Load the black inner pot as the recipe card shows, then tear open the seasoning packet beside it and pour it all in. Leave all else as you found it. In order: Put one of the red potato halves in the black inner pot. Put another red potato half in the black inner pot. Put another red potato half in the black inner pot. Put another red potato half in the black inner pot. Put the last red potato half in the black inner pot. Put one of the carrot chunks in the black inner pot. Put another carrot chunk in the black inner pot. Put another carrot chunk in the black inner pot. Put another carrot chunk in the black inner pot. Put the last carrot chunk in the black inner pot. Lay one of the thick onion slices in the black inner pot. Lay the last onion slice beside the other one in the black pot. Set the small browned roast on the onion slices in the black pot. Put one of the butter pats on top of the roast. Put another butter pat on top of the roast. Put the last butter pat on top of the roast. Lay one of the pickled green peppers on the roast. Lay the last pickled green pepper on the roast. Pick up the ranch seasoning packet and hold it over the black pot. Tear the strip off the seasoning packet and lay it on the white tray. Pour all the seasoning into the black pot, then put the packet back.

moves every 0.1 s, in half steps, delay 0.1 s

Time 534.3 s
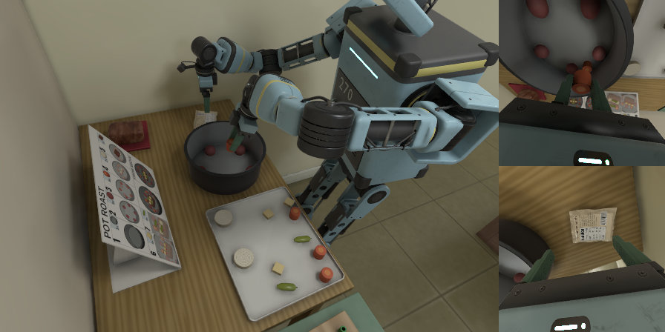C546 R473672503500600500482500598110e536644539 L499662431465594493517499402033e544589369

L414554558500532502500
L434580539500524502500
L452598521500516502500
L463604512500510500500
L475594507
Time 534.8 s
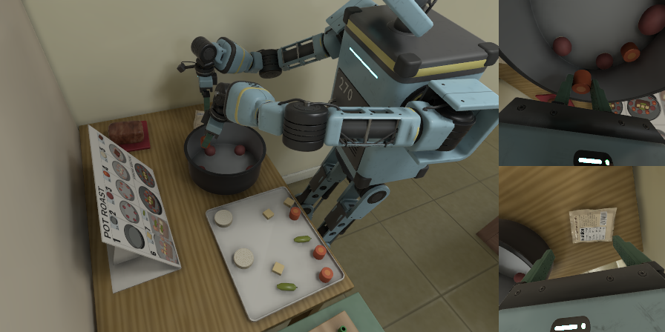C546 R473673503500600500482500598110e536644539 L476677447465593505486500401033e540604387

L482576504500502502500
L488558501500502502500
L494542501
L498522500
L500508500
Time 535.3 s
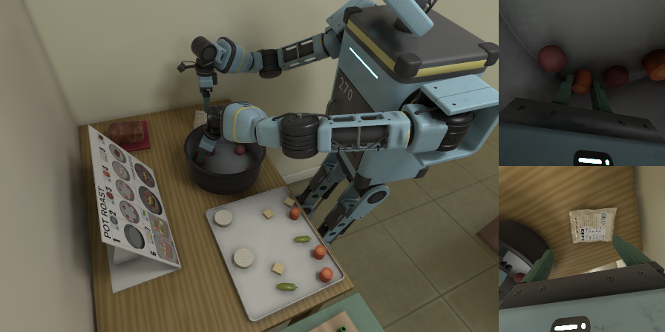C546 R473672503500600500482500598110e536644539 L471695449465593506483500401033e543617396

hold
hold
L500502500500500500512
Le498494504
hold
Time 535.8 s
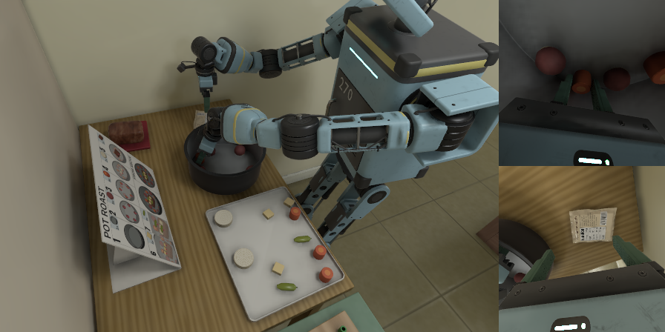C546 R473672503500600500482500598110e536644539 L471696448465593506483500401042e543618396

hold
hold
hold
L504480500
L508456497
L517430494500498496500
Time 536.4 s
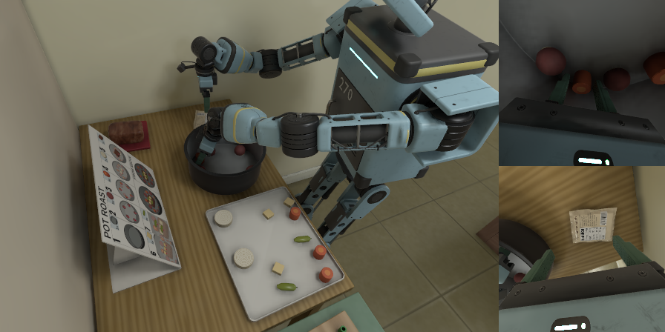C546 R473673503500600500482500598110e536644539 L471695449465593506483500401045e542616396

L533414488499498490503
L550404477498496486500e494426442
L564406461496496484500e501424432
L578430439496496482500e509438417
L586454422498496480500e518454404
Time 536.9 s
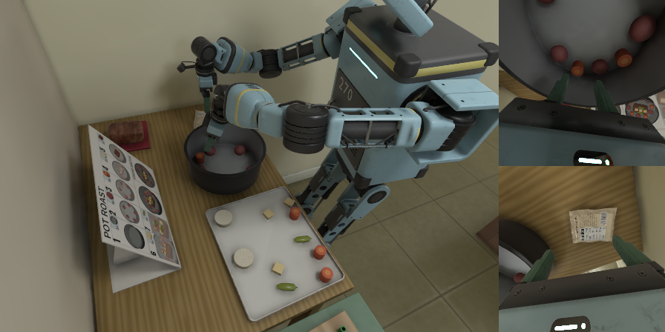C546 R473673503500600500482500598110e536644539 L481673444472596504486500401048e541600382

L591480412500494480500e525472399
L592492406498494480500e533482400
L592500404498496480500e540488403
L592502404498496480500e546492407
L592504404498494480500e551494410
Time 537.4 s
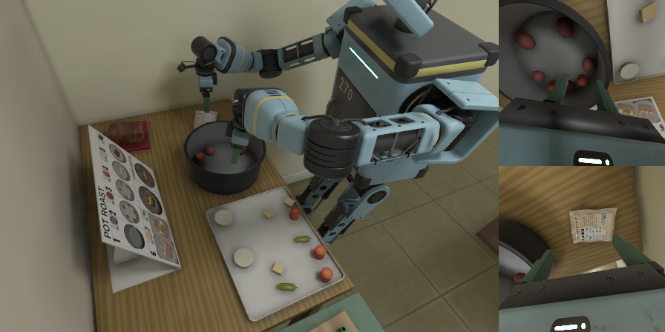C546 R473672503500600500482500598110e536644539 L505666421488599502490501401048e548592356

L590500404498494480500e557494413
L592502404498496480500e563498415
L590502406498496480500e570498420
L590504406498494480500e576502425
L590506406498494480500e583504429
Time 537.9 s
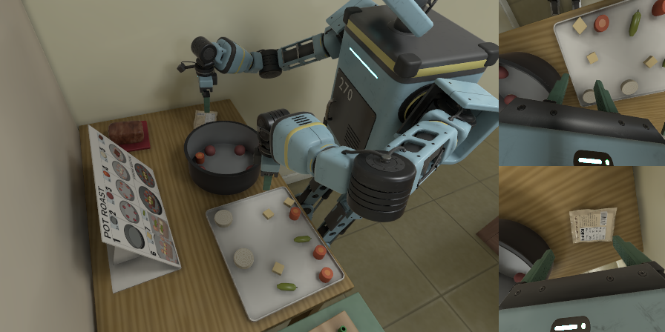C546 R473673503500600500482500598110e536644539 L527666398503600500494501400048e564590332

L592516406500496478500e585512434
L591524408500496478500e588518440
L587534412498494480500e585522451
L584546417498494480500e580524461
L575556428498496480500
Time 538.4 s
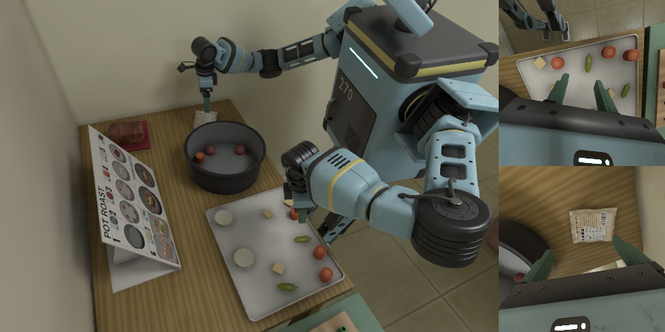C546 R473672503500600500482500598110e536644539 L554671371522597500499501400048e588594315

L562556441498496484500
L542548459499496488500
L525532475499498492500
L511518489500500496500
L504508496
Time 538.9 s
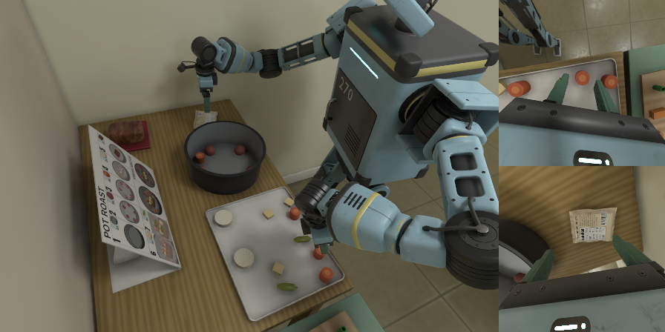C546 R473672503500600500482500598110e536644539 L568684357535594501503500400048e600600310

hold
hold
hold
L500512500
L500526500500500500497
L502538500
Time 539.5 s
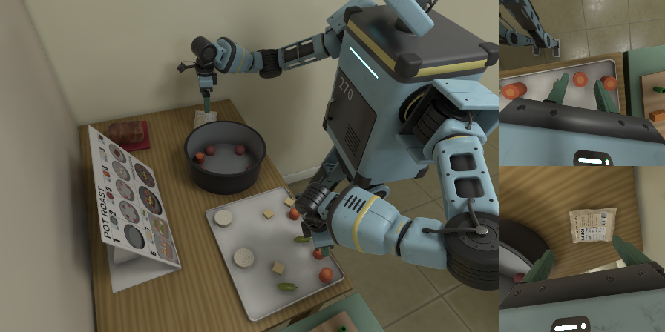C546 R473672503500600500482500598110e536644539 L569686357536593501503500400048e600600310

L500544500500500500497
L500540500
L500530500500500500497
L500514500
L500504500500500500497
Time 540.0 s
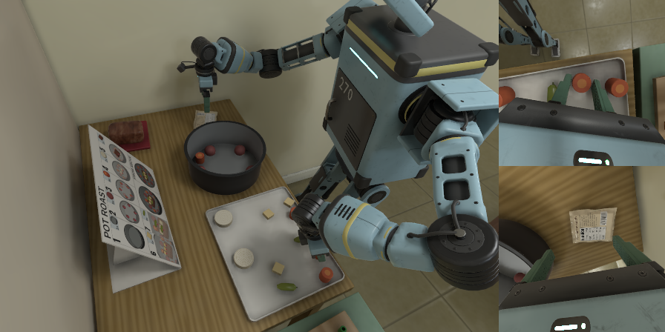C546 R473672503500600500482500598110e536644539 L569696357536593501503500400039e596604312

hold
L500500500500500500497
hold
L500500502500500500497
L500496500
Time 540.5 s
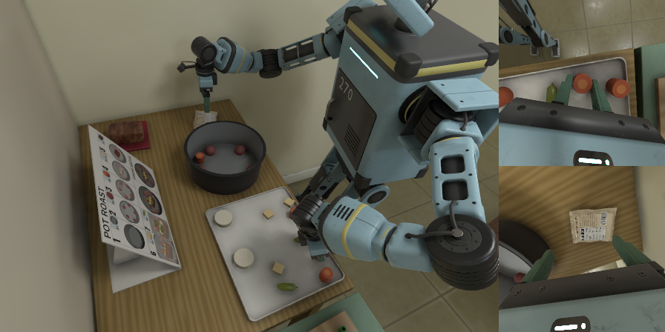C546 R473672503500600500482500598110e536644539 L569697357536593501503500400033e596604312

L500480500
L500458500
L496430504500498500500
L493406511500494500500
L481396530500492500500
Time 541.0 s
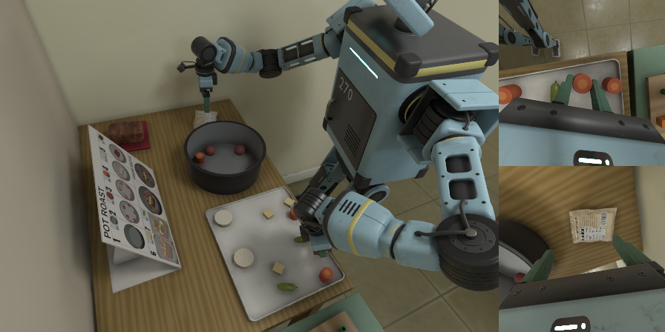C546 R473672503500600500482500598110e536644539 L569688357536593501504500400033e599602311

L467400550500492500500
L452420574500490500500e429464528
L439444591500490498500
L433468602500490498500
L433486606500490500500
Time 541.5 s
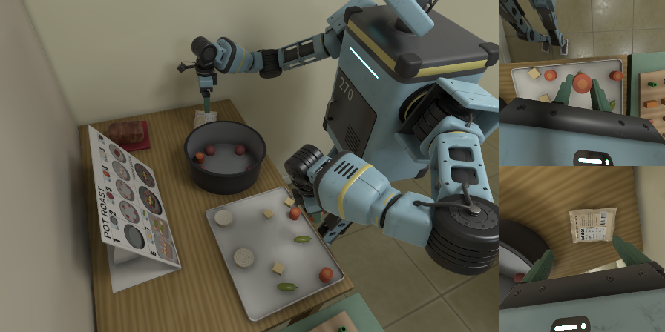C546 R473673503500600500482500598110e536644539 L559665373535593504512500401033e588593315

L433496608500490500500e397492573
L431500608502492500500e404494581
L429500608502492502500e413500586
L431502608500490502500e423506591
L431502608500490502500e432508596
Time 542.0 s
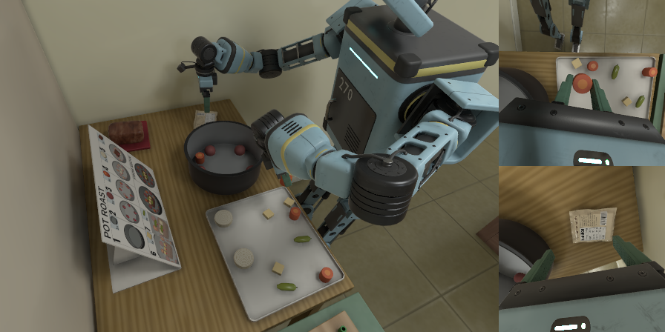C546 R473672503500600500482500598110e536644539 L542663398536593507519500402033e561591336

L431500606502492502500e438510599
L431502606502492500500e445514603
L431504606500490500500e453518608
L433512606500490502500e462520613
L442528601500492502500e472530612
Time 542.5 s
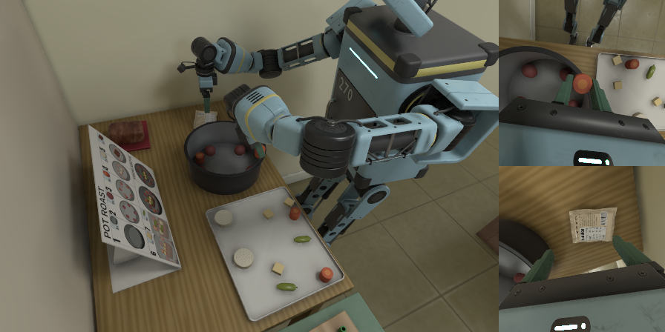C546 R473673503500600500482500598110e536644539 L521663430535593510528499404033e545595364

L465558584500492502500e482544592
L487578562500494502500e493552567
L508594535500496502500e500556540
L520596520e504554520
L521584510e505546510
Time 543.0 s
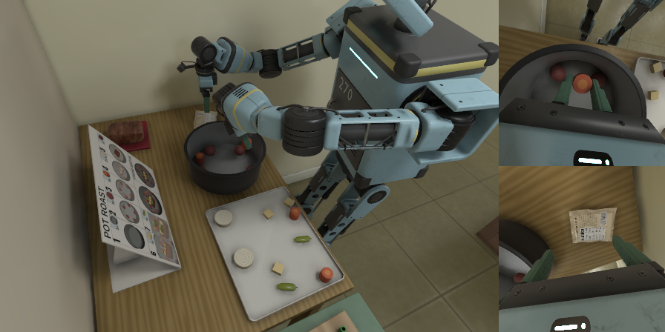C546 R473672503500600500482500598110e536644539 L514679451534593512534499406033e541606386

L517568506e505538508
L510550503e505526506
L506536501500498500500e505520506
L502520500
hold
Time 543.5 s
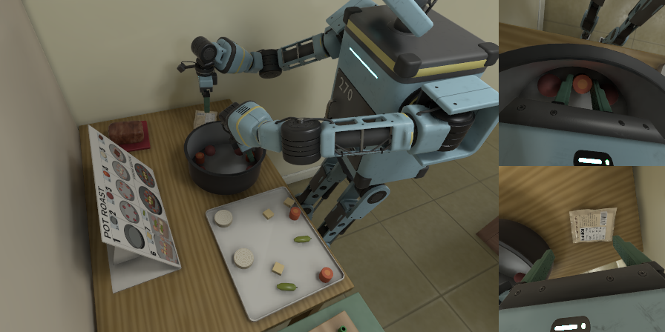C546 R473672503500600500482500598110e536644539 L518696453534593512535500406033e542616389

hold
hold
L500500500500500500512
hold
hold
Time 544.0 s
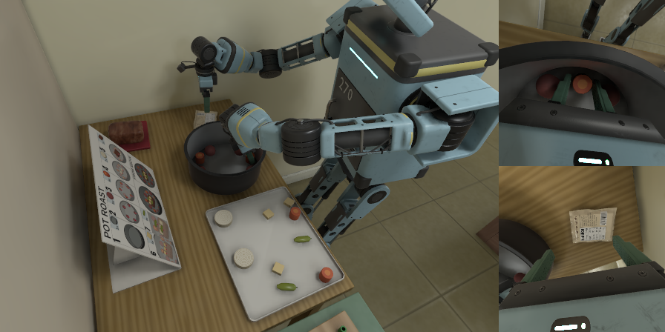C546 R473672503500600500482500598110e536644539 L518696452533593512535500406045e542616389

hold
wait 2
L498478498
L491454495
L479426490500496500500
L474406483500490500503e493442475
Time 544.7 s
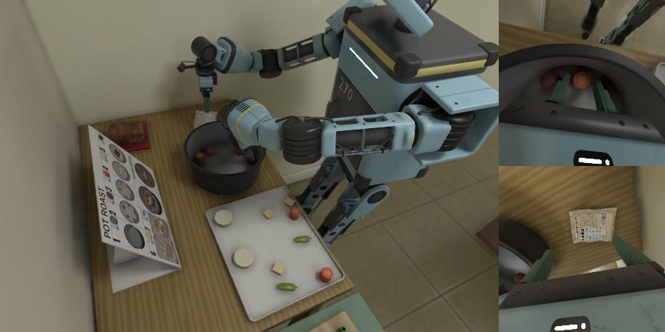C546 R473672503500600500482500598110e536644539 L517690452533593512535500406045e542614387

L484396462500484500500e498430446
L504402439500480500500e509432415
L535432416500478500500e522448385
L562464403500478498500e536462369
L577488397500478498500e550474370
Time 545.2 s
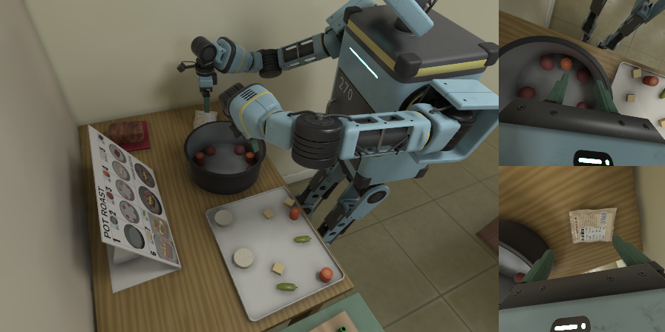C546 R473673503500600500482500598110e536644539 L519667437530594518551500414048e543597369

L581498397500478498500e563480375
L581506397500480500500e574488381
L581518397500480498500e581498391
L578530399500478498500e588506400
L574542403500478498500e591516410
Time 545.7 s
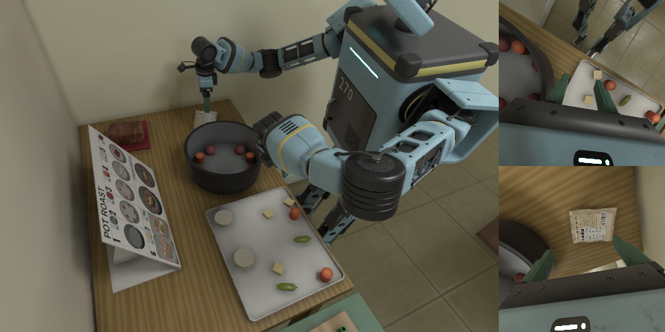C546 R473673503500600500482500598110e536644539 L538668412526594523565500424048e561593336

L562558419500480498500e581526429
L549568434500482500500e567532451
L532558456500486500500
L515542474500490500500
L505524487
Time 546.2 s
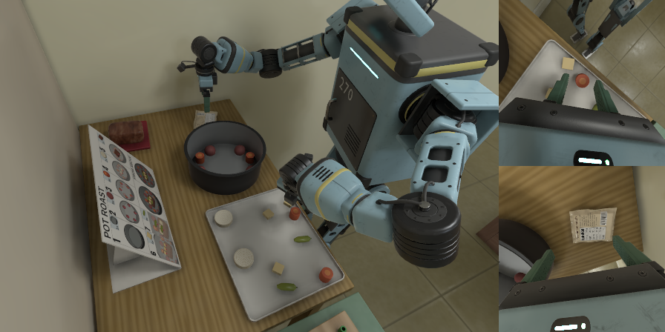C546 R473672503500600500482500598110e536644539 L554683392522593529578501438048e581599319

L502510496
hold
hold
hold
L500512500
L500526500498500500497
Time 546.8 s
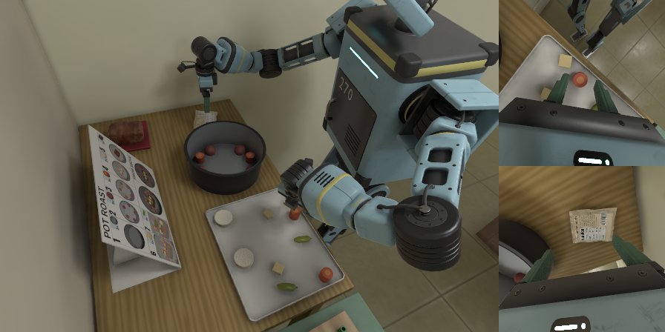C546 R473672503500600500482500598110e536644539 L554685391522593529579500439048e582601318

L500540500
L500544502500500500497
L502538502
L502528500500500500497
L500516500
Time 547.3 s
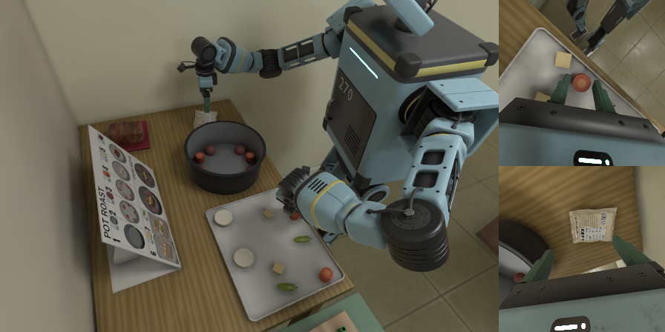C546 R473673503500600500482500598110e536644539 L554694391522594528579500439042e580606320

L498506500500500500497e494496503
hold
L500498500500500500497
hold
L500500498500500500497
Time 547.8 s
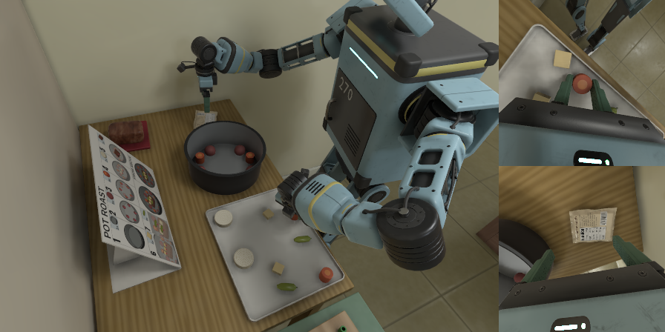C546 R473673503500600500482500598110e536644539 L554697391522593528579500439033e578606321

hold
L500496500
L500480500
L500460500500498500500
L498432502500494500500
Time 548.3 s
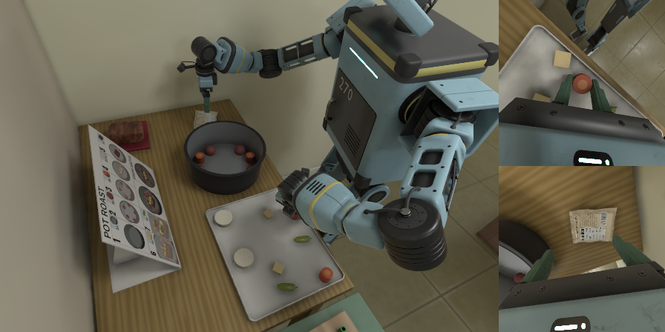C546 R473673503500600500482500598110e536644539 L554695391522593528579500439033e579605320

L491410509500490500500
L477398527500484500500e498452500
L461400544500478500500e476450517
L443420565500476498500e450460536
L430442580500476498500e431470554
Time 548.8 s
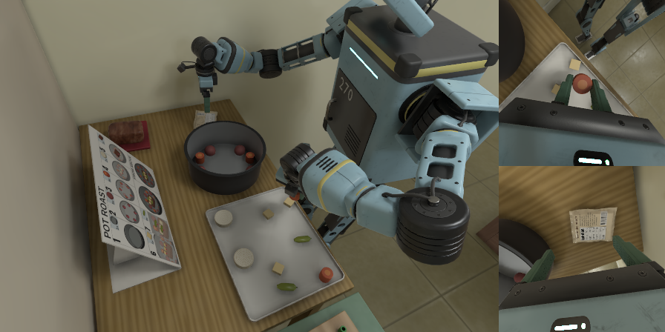C546 R473673503500600500482500598110e536644539 L550672396518594530586500449033e580594319

L421466589500478500500e419482567
L418484593500478502500e420490575
L418496593502478500500e424498581
L416496594502480500500
L416500594500480502500
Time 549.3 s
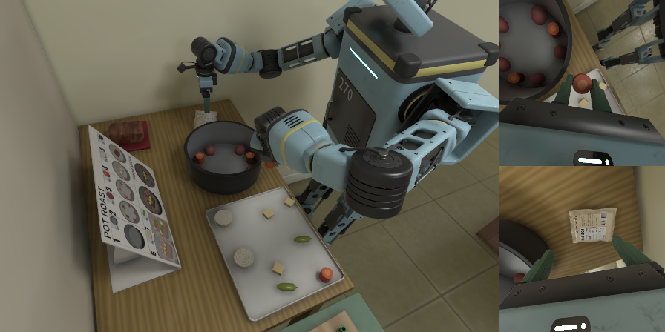C546 R473672503500600500482500598110e536644539 L529663419512594533595499468033e560590338

L418504593500478502500
L416504594500478502500e450508598
L417506591500480502500e457510603
L421518591500480502500e463522607
L431538588500482500500e473536605
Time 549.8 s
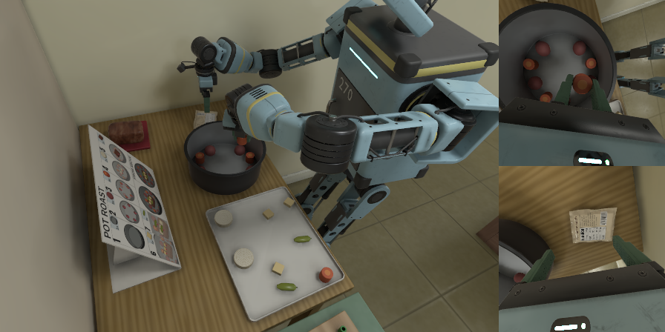C546 R473672503500600500482500598110e536644539 L506663445505593535599500486033e545592364

L446560576500484502500
L462578560500488502500
L479590545500492502500
L491594531500496502500
L496582521500498502500e506550542
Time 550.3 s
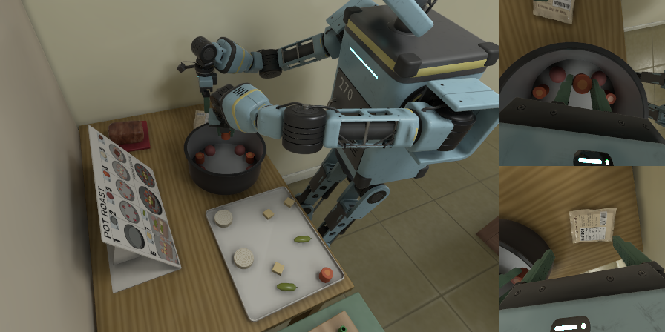C546 R473673503500600500482500598110e536644539 L494679464501593536600499499033e541606388

L498566514
L497548510
L501538506
L500520502
hold
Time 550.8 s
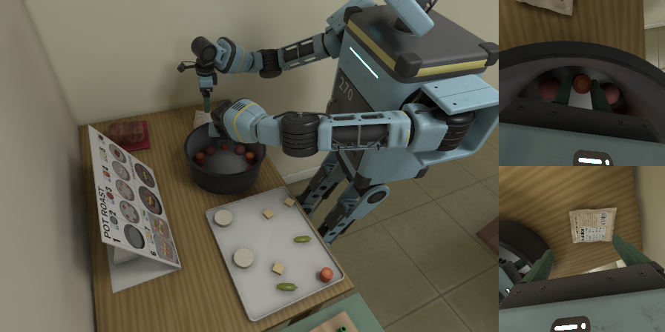C546 R473673503500600500482500598110e536644539 L493696468500593536600500500033e543617396

hold
hold
L500500500500498500512
hold
hold
hold
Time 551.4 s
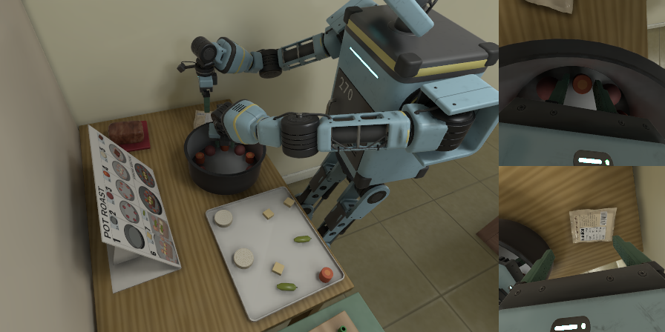C546 R473672503500600500482500598110e536644539 L493696468500593536600500501045e543617397

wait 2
L500480496
L499458490498500500500
L500430478496500500500e489444469
L506414465492498499503e489426457
L514404446488496499500e494414442
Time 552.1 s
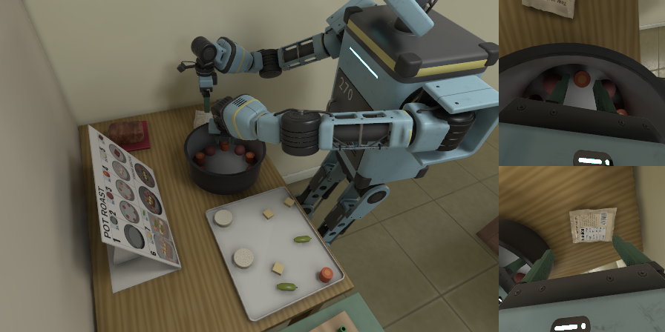C546 R473672503500600500482500598110e536644539 L493688466499594534600500501045e541611392

L525410429486496498500e501414432
L540428409484496498500e512418420
L555454395484496498500e521430413
L565476390484494498500e527442413
L571496390483494496500e529456416
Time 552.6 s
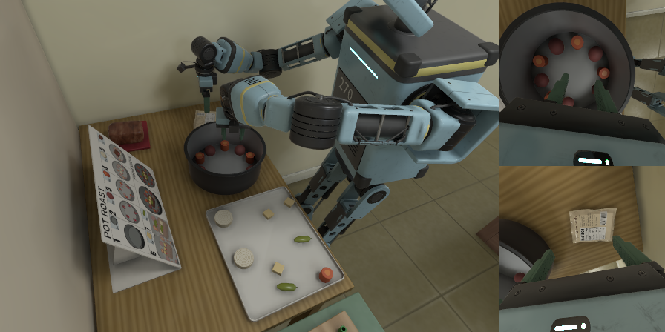C546 R473672503500600500482500598110e536644539 L502667445499598522600500505048e543589373

L572504388481496496500e534462420
L570500388482496498500e540462423
L571500390482496498500e544466427
L572502388483494496500e549472428
L572502388483494496500e553474430
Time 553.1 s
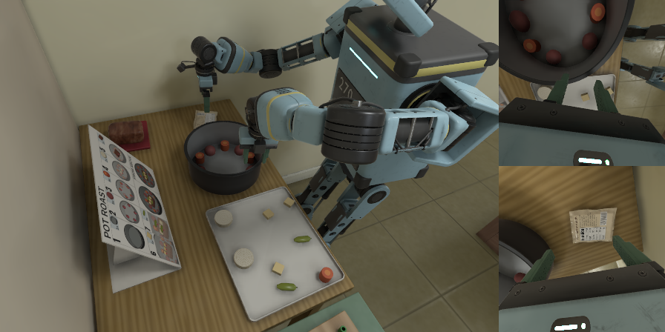C546 R473672503500600500482500598110e536644539 L521666416499600507600500510048e553578352

L572500388482496498500e560492423
L571500390482496498500e567518414
L571502390483494496500e575532413
L573506390483494496500e583542415
L571508390482496498500e592552420
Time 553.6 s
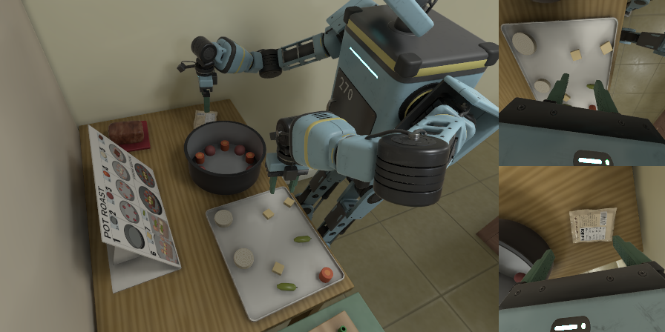C546 R473672503500600500482500598110e536644539 L540666387502600492599499515048e570578330

L570516388481496496500e599554429
L569524390481494496500e604556438
L569538392479494496500e605566448
L565548398479494496500e597558463
L557554409481494496500e584546475
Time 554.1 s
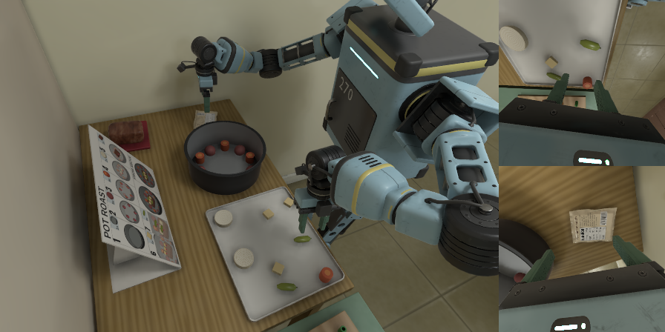C546 R473673503500600500482500598110e536644539 L559672358505597477598500520048e597593311

L546554425486496498500e565536487
L533546448490498497500e540526494
L519532468492498499500e522518498
L508518483e512512499
Le506508499
